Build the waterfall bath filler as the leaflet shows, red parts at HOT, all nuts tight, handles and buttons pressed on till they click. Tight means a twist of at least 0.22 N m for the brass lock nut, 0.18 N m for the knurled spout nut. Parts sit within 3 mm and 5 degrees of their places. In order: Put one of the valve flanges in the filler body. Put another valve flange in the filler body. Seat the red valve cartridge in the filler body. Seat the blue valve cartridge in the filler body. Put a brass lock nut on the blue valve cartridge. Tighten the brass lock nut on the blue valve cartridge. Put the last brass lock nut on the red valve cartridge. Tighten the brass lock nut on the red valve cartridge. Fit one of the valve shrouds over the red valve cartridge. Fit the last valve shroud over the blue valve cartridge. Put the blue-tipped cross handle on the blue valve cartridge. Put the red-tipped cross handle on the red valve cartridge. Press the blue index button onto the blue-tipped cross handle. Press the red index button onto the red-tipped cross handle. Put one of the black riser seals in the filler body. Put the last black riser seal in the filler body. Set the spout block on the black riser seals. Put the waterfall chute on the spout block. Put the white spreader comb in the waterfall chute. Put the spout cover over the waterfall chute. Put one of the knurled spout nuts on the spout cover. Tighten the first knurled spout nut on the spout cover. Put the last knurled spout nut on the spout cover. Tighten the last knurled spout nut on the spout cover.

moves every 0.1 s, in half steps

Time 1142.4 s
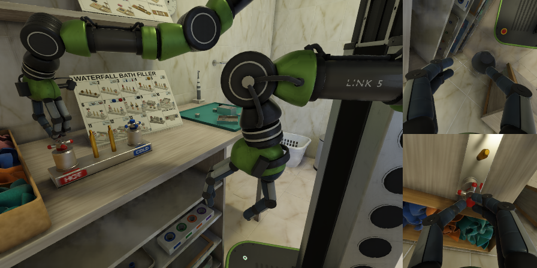C521 R402544369500600499594499466009t500485645i512511646m488511646e499484396 L513567323463593509591538480060t500539645i512462646m488462646e602501304

hold
hold
R504498504
hold
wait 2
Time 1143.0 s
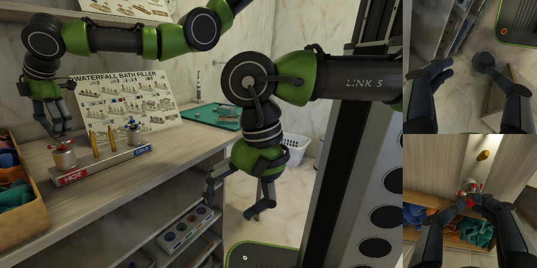C521 R402544369500600499594499466009t500485645i512511646m488511646e499484396 L513567323463593509590538480060t500539645i512462646m488462646e602501304

R504498502
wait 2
R504500502
R504502502
R504506502
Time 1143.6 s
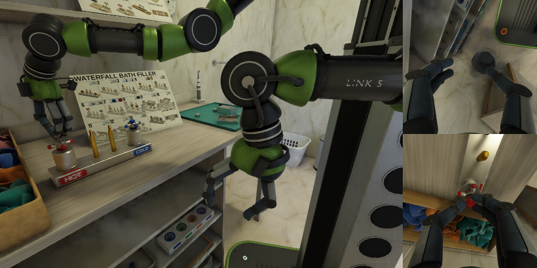C521 R403545369500600499594499466009t500485645i512511646m488511646e499485396 L513567323463593509590538480060t500539645i512462646m488462646e602501304

R504510502
R504512502
R504514502
R504514500
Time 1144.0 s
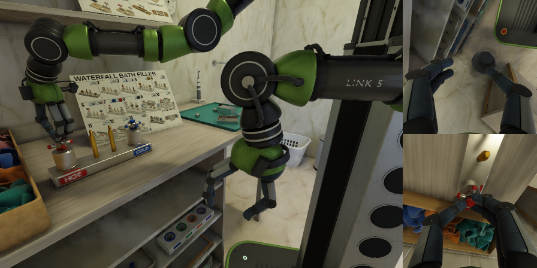C521 R403547369500600499594499466009t500485645i512511646m488511646e499485396 L513567323463593509590538480060t500539645i512462646m488462646e602501304

R504514500
R502514500
hold
R504510502i500497499m500496498
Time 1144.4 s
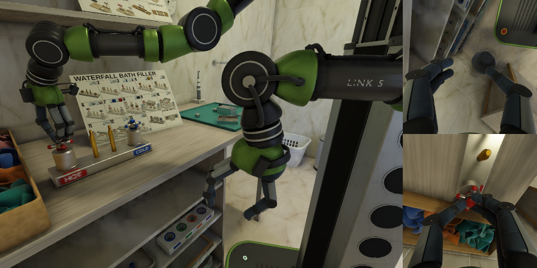C521 R403548369500600499594500466009t500485645i512511646m488511646e499484396 L514567323463593509590538480060t500539645i512462646m488462646e602501304

R504510502500500498500t500505498m500495498
R500500500500500500500
R502500502
R502500502500500500500
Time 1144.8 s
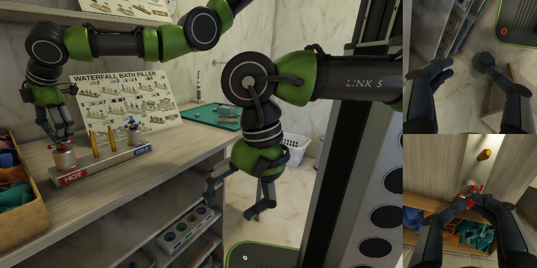C521 R403548369500600499594499466009t500485644i512511646m488511646e499484396 L513567323463593509590538480060t500539645i512462646m488462646e602501304

Ri500496499
hold
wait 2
R504500502t500502499i500498499m500498499
Rt500499500i500501500m500501500
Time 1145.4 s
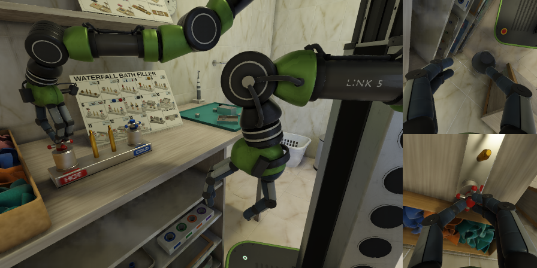C521 R403548369501600499594499466009t500485645i512511646m488511646e499484396 L513567323463593509590538480060t500539645i512462646m488462646e602501304

Rt500498500i500502500m500502500
Rt500497500i500503500m500503500
Rt500496500i500504500m500504500
Rt500491500i500511500m500512500
